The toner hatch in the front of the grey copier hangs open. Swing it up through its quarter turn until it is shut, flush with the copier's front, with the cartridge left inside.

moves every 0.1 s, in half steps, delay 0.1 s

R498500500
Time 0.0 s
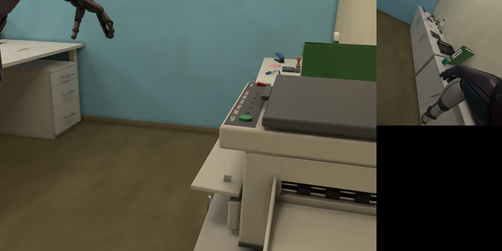C519 R435534538500600500585500552080t513490603i518589604m503590605r489590602l476588586e445458473

Rt506503501i500503499m500501500
Rt531522501i501508497m500508499r500503499
Rt549548489i503521488m500521494r499511496l498504498
Rt544570472i504527481m500528489r497524487l495508494
Rt512576460i504524481m500526486r496526483l492513488
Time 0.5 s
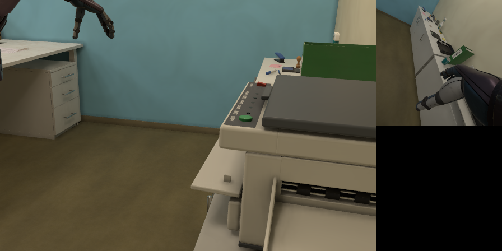C519 R435534537500600500585500552078t541507604i519597601m503598604r489593601l476588585e445458473

Rt490556468i502514486m500519486r497519486l492512488
Ri501505494r498510490l494511489
Rt488512492m501506495l497505494
Rt492505498i500500499m501503497
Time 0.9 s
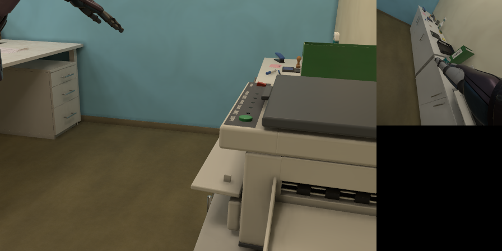C519 R435534537500600500585500552028t554582565i522619583m503626588r486620584l468600576e445458473

R506508497500502500500i500500499r500501499l499502497
R517524490500504500500l499502497
R533546482500508498500i500501499m500499500l499502497
R550566472502512498500i501504495m500499500
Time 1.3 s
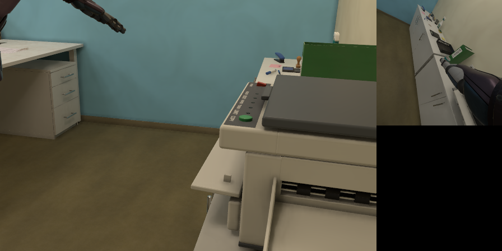C519 R437536537500600500586500551022t547587563i522617586m504627588r485622582l467602574e447459473

R561580468503516496500
R565586464503516496500m500504495e552552505
R565588462501518496500e560566502
R567588462503518496500
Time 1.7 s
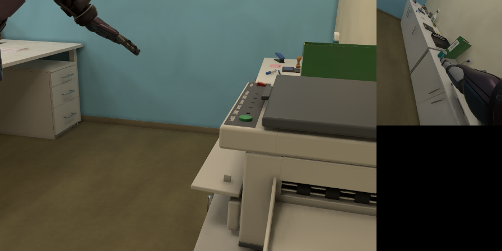C519 R448551530502600501590498543021t547587563i522618584m504624591r485621582l467601574e454466474

R567588464503518496500
R567588464503518496500m500499500
R567588464501520496500m500503497e554586485
R567588466503520496500e553588477
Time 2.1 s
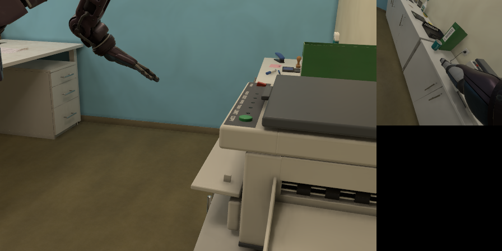C519 R462569523503600502595496531022t547587563i522618584m504626589r485621582l467601574e465480473

R569588467503518496500e543590477
R569586467503518496500m500500499e536586474
R569588467503518496500i500502497m500500499e532588468
R567586468503518496500e524582473
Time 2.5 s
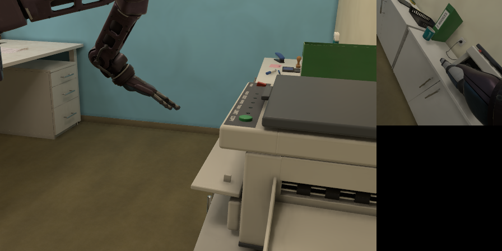C519 R477587516506600503598494518023t547587563i523618584m504628587r485621582l467601574e475498468

R568586471503518496500m500499500e515574482
R566582474503516496500m500503496
R565574478503514496500
R563560480503512496500e507582461
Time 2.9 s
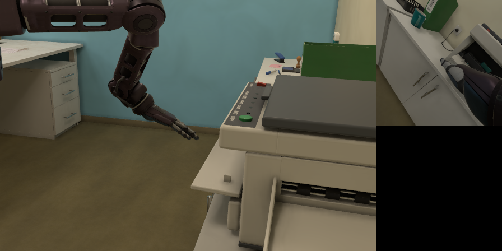C519 R491605510508600503599492506021t547587563i522618584m504624591r485621582l467602574e478513464

R563542484503512496500e508572451
R559524484500510498500e505554458
R550508490e502528472
R539498493502502498500e502508484
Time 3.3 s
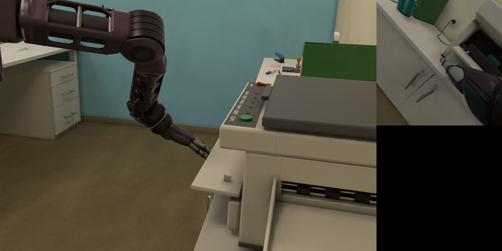C519 R504615506509600503600491498022t547587563i522618584m504626589r485621582l467602574e479527457

R523498495e501500492
R508498497e501500494
hold
hold
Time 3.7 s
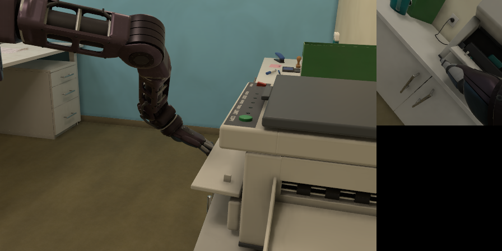C519 R510615505510599504599490497022t547587563i522618584m504626589r485621582l467602574e479528454

hold
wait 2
R496498501
R496496501
R496496501
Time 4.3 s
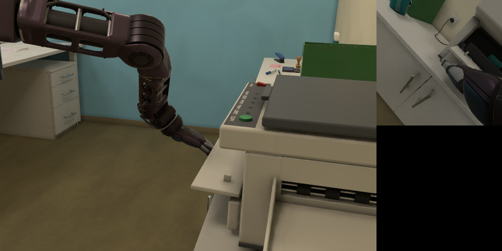C519 R510615505510599504599490497022t547587563i522618584m504626589r485621582l467602574e479528454

hold
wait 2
R502484500498500498500
R504470499499500496500
R504460499
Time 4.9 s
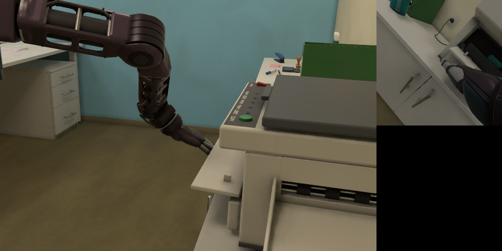C519 R510614505510599504599490497022t547587563i522618584m504626589r485621582l467602574e480527454

R502458500501500496500
R502450500501500494500
R502446500501500494500
R510444497499500494500
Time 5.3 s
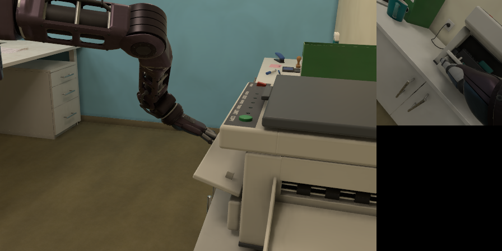C519 R511606505513599504599487497022t547587563i522618584m504626589r485621582l467602574e481522452

R521444495499500494500
R531450492499500494500
R538458491501500494500
R536470491
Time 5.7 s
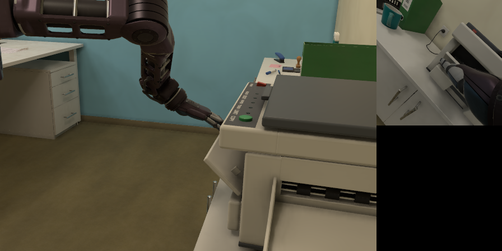C519 R515595503518598503598483497022t547587563i522618584m504626589r485621583l467602574e481515449

R529480492501500496500r500501499
R523486495
R519490496m499503495
R517492496e501508490
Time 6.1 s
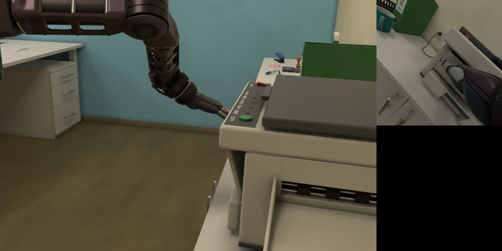C519 R522591502520598504598480497022t547587563i522618584m504626589r485622582l467602574e482512446

R515494496m500503496e502512488
R509496495e501508492
Rm500499500e501502496
hold
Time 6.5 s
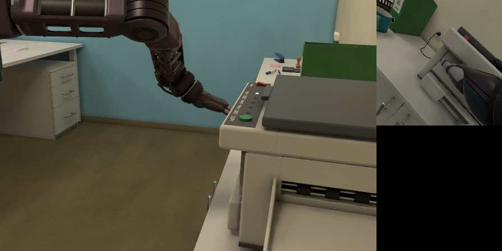C519 R525590501520598504598480497022t547587563i522618584m504626589r485622582l467602574e482513444

Rm500503496
hold
R486498502500500502500
R465496507499500504500
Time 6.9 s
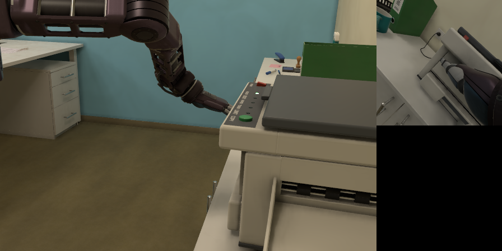C519 R525590501520598504598480497022t547587563i522618584m504625590r485622582l467602573e482514444

R438490512499500508500l500502498
R413488519500500514500m500499500
R403488519500500516500m500503497l500502497
R403488519500498516500m500503496
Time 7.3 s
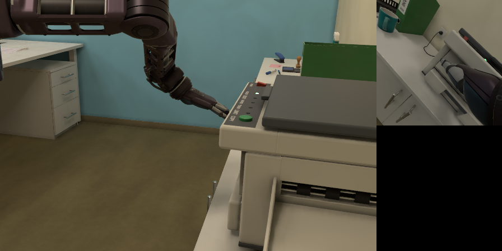C519 R514588503515599504599485497022t547587563i522618584m504626590r485622582l467603572e482512444

R425490514498498512500e498482516
R460494509m500500499l500501499e498486512
Rm500499500e499494504
hold
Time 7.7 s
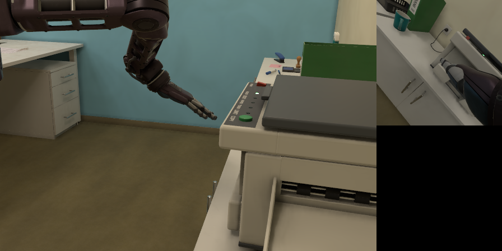C519 R500586506507600504600493498022t547587563i522618584m504626589r485622582l467603573e481509447

Rm500504495l499501498
R498498500
hold
Rl500501499
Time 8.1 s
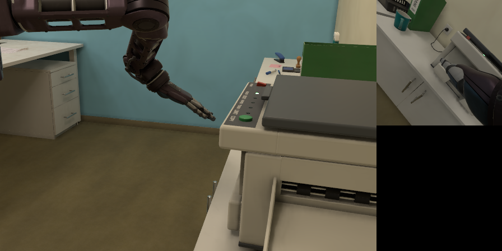C519 R500587506507600503600493498022t547587563i522618584m504625590r485622582l466603572e481509447

hold
Rl500501499
Rl500501498
hold
hold
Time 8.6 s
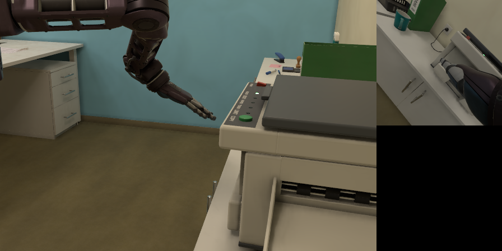C519 R500587506507600503600493498022t547587563i522618584m504626589r485622582l466603572e481509447

Rl500501499
hold
Rl500501499
Rl500501498
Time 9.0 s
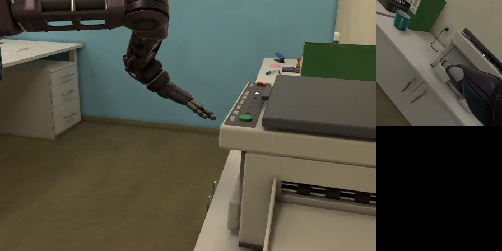C519 R500587506507600503600493498022t547587563i522619584m504626589r485622582l467604571e481509447

hold
hold
Rl500501499
hold
hold
Rl499501498
hold
hold
Rm500499500l500501499
Rm500503496l500501499
Rm500503496
Ri500500499l500501498
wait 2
Ri500500499l500501499
Ri500504496l500501499
hold
Rl500501498
done
